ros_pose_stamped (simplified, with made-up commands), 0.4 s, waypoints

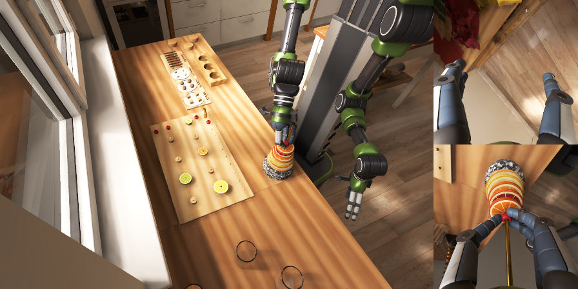R 490 225 1000, -12 30 -95, -93 -38 0, 9, tips 0 -14 146, 12 10 146, -12 13 147. L 289 478 717, 31 34 -89, -76 -47 -45, 126, tips 0 75 145, 12 -74 147, -12 -74 147. Base. Camera 959 524 1640, -33 -52 -79, -84 54 0
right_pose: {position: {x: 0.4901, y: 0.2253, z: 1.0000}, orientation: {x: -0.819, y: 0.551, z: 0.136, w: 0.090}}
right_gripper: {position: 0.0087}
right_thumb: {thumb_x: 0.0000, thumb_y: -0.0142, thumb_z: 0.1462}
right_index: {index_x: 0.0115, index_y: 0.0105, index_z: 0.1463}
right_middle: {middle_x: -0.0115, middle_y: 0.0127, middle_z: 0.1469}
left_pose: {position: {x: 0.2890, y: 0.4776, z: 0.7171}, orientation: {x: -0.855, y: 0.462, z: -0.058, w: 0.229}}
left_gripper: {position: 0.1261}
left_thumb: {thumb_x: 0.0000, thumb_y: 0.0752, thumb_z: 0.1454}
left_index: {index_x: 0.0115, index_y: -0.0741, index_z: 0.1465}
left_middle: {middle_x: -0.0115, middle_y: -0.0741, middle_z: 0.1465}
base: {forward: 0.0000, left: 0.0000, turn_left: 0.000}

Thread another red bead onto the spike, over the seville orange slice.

right_pose: {position: {x: 0.4919, y: 0.2163, z: 1.0177}, orientation: {x: -0.819, y: 0.551, z: 0.136, w: 0.090}}
right_gripper: {position: 0.0135}
right_thumb: {thumb_x: 0.0000, thumb_y: -0.0173, thumb_z: 0.1465}
right_index: {index_x: 0.0115, index_y: 0.0138, index_z: 0.1465}
right_middle: {middle_x: -0.0115, middle_y: 0.0161, middle_z: 0.1471}
left_pose: {position: {x: 0.2889, y: 0.4774, z: 0.7172}, orientation: {x: -0.855, y: 0.462, z: -0.058, w: 0.229}}
